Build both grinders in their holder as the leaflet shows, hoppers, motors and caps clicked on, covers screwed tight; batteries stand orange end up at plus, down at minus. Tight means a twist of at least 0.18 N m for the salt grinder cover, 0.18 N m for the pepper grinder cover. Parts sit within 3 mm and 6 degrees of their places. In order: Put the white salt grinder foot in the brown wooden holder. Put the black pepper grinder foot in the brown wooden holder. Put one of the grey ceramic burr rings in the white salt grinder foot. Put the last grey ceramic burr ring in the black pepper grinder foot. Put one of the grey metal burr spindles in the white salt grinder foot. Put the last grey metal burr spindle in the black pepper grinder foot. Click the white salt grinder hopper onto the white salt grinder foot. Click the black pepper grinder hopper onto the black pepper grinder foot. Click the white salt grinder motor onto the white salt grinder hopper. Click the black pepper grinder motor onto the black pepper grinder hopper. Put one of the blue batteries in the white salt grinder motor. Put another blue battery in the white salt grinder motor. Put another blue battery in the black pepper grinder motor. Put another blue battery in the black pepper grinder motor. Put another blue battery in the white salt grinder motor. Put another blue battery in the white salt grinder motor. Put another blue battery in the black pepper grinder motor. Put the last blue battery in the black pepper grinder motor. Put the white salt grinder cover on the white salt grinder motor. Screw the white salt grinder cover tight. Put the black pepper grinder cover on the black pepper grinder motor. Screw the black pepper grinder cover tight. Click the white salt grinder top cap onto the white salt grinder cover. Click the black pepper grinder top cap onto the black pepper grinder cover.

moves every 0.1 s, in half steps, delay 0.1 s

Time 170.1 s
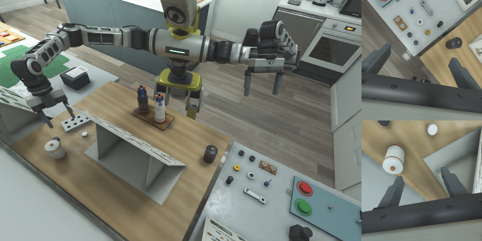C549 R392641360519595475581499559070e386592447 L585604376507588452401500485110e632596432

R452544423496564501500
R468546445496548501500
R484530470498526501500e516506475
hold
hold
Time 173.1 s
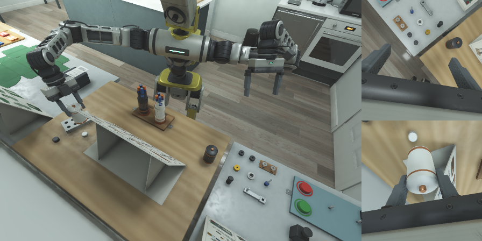C549 R404637377528594481553501585051e381593458 L585604376507588453401500485110e632596432

R588456570502422499500e502486501
R591456565500422500500e505484489
R596458557500422500500e511476476
R597458552502422499500
R600458542502422499500
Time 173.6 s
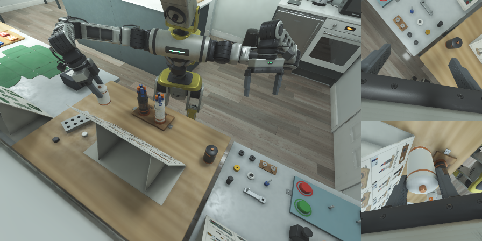C549 R429625395533594505484501599051e382589458 L585604376507588453401500485110e632596432

R604460535500422500500
R607462527500424500500
R609462520502426499500e560458416
R610464508502430499500e574456413
R611470499500434500500e586462413
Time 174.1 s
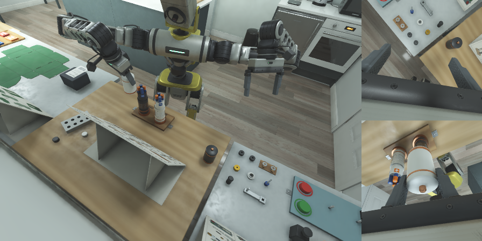C549 R457614403521594526423500563051e393580439 L585604376507588453401500485110e632596432

R613480492500440500500e596472416
R608492486501446498500e601480426
R587514488499458498500e579498444
R558530494499472498500e551512463
R526524497
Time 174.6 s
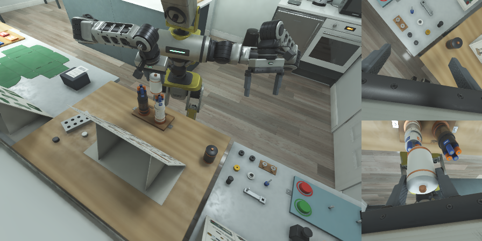C549 R484613401506594533402500519051e418573418 L585604376507588453401500485110e632596432

R507510498500498500500
hold
hold
hold
hold
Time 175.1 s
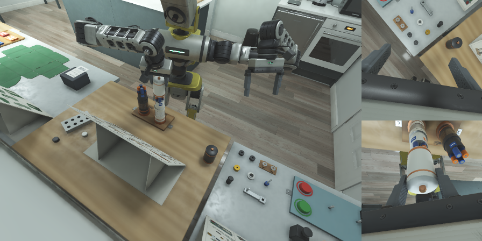C549 R486615400506594534401500516051e421575416 L585604376507588453401500485110e632596432

hold
R498500501
hold
hold
hold
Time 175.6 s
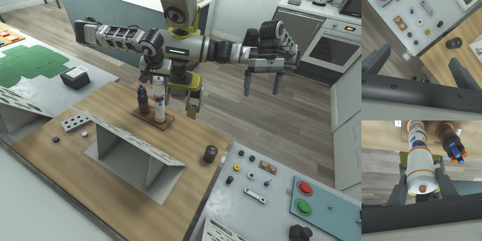C549 R486615400506594533401500516051e421575416 L585604376507588453401500485110e632596432

R500512500
R500526500
R498534501499500496500
R496534501498500491500
R496528501498500493500
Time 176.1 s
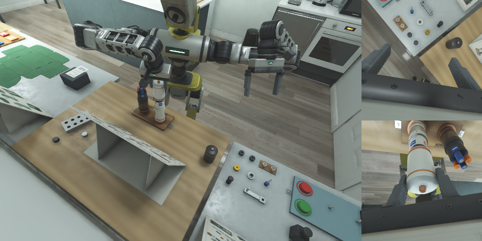C549 R486621401508594533401502516051e419578416 L585604376507588453401500485110e632596432

R498518499
R502510501
R504504499
R504504499501500502500
R502510499501500504500e509494497
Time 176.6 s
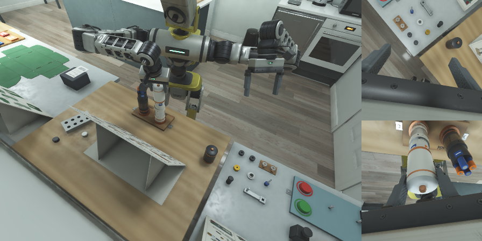C549 R486625401509594533401504516051e417581416 L585604376507588453401500485110e632596432

R502520501500500506500
R500526500
R500530500
R500528500
R500522500
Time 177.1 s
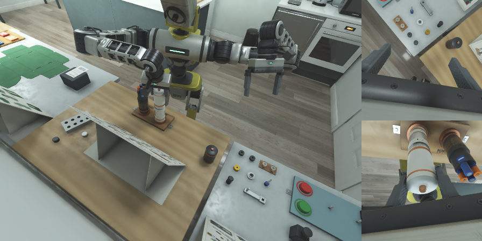C549 R486631400506594533401501516051e418582414 L585604376507588453401500485110e633596432

R500514500
R500508500
hold
hold
R500502500500500500515
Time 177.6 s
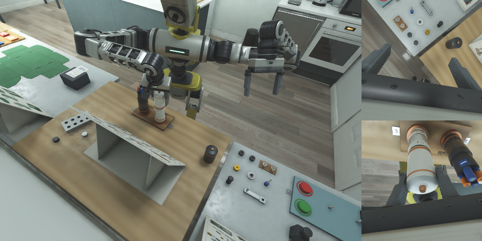C549 R486633401506594533401501516051e418584414 L585604376507588453401500485110e633596432

hold
hold
hold
R499500498489490503500
R499500496467474505500e499474510
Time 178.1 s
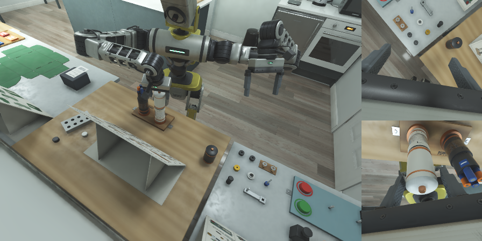C549 R486634400506594532401501515066e418584414 L585604376507588453401500485110e633596432

R501500496455464503500
R499502498456460500500
R499502498470468497500
R501500498486486498500
hold
